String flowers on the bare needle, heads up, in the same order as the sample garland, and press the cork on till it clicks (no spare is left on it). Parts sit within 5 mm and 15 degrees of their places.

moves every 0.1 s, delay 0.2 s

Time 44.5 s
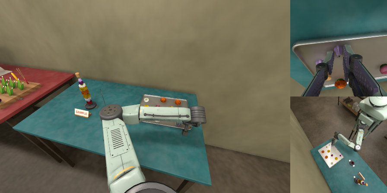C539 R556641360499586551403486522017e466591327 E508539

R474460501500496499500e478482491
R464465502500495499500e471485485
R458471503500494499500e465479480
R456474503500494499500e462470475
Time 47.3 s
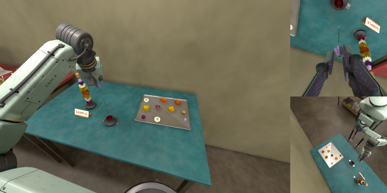C539 R443570365486587548404500471017e418562265 E508539

R500515499
R500519500
R501520500
R501528500
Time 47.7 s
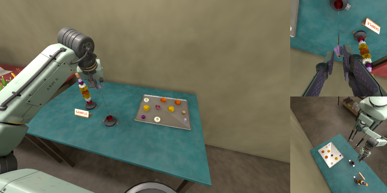C539 R443575364485587548404500471017e417565264 E508539

R500538500e496521492
R500547500e496525490
R500551500e497528491
R500553500
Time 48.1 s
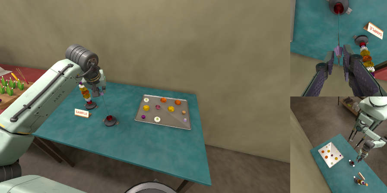C539 R443588365485587548404500471017e416574261 E508539

R500553499e499530490
R501552499e500529490
R501550500e501528491
R500543500e502524493
